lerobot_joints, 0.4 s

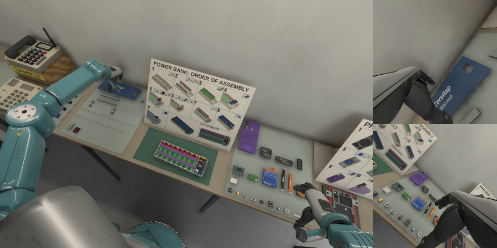R joints 8 59 36 130 67 -100 19, 400 -430 1007, 0 0 -100, 100 0 0, 96, tips 15 -12 123, 21 106 124, 4 106 125. L joints 97 40 -95 49 69 -49 14, 714 430 910, 0 26 -96, -100 1 0, 58, tips 15 3 125, 15 -97 126, 6 -44 75. Torso joints 253. Base. Camera 202 -95 1620, 50 13 -86, 33 -94 5
{"right_j1.pos": 8.2, "right_j2.pos": 59.0, "right_j3.pos": 36.1, "right_j4.pos": 129.7, "right_j5.pos": 67.2, "right_j6.pos": -99.7, "right_j7.pos": 18.6, "right_grip.pos": 100, "right_thumb_x.pos": 15.0, "right_thumb_y.pos": -12.0, "right_thumb_z.pos": 123.1, "right_index_x.pos": 21.2, "right_index_y.pos": 105.6, "right_index_z.pos": 124.2, "right_middle_x.pos": 4.1, "right_middle_y.pos": 106.3, "right_middle_z.pos": 125.3, "left_j1.pos": 96.8, "left_j2.pos": 39.7, "left_j3.pos": -95.3, "left_j4.pos": 49.4, "left_j5.pos": 69.4, "left_j6.pos": -49.3, "left_j7.pos": 13.9, "left_grip.pos": 61, "left_thumb_x.pos": 15.0, "left_thumb_y.pos": 3.1, "left_thumb_z.pos": 124.6, "left_index_x.pos": 15.3, "left_index_y.pos": -97.0, "left_index_z.pos": 125.7, "left_middle_x.pos": 6.4, "left_middle_y.pos": -43.8, "left_middle_z.pos": 74.7, "t1.pos": 253.2, "forward.pos": 0.0, "left.pos": 0.0, "turn_left.pos": 0.0}

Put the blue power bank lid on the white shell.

{"right_j1.pos": 8.1, "right_j2.pos": 58.9, "right_j3.pos": 36.1, "right_j4.pos": 129.7, "right_j5.pos": 67.1, "right_j6.pos": -99.6, "right_j7.pos": 18.5, "right_grip.pos": 100, "right_thumb_x.pos": 15.0, "right_thumb_y.pos": -12.0, "right_thumb_z.pos": 123.1, "right_index_x.pos": 21.2, "right_index_y.pos": 105.6, "right_index_z.pos": 124.3, "right_middle_x.pos": 4.0, "right_middle_y.pos": 106.3, "right_middle_z.pos": 125.3, "left_j1.pos": 94.0, "left_j2.pos": 37.2, "left_j3.pos": -96.3, "left_j4.pos": 46.9, "left_j5.pos": 68.3, "left_j6.pos": -46.3, "left_j7.pos": 16.0, "left_grip.pos": 61, "left_thumb_x.pos": 15.0, "left_thumb_y.pos": 3.4, "left_thumb_z.pos": 124.6, "left_index_x.pos": 15.4, "left_index_y.pos": -97.0, "left_index_z.pos": 125.9, "left_middle_x.pos": 6.4, "left_middle_y.pos": -43.8, "left_middle_z.pos": 74.8, "t1.pos": 253.7, "forward.pos": 0.1, "left.pos": -0.1, "turn_left.pos": 0.0}
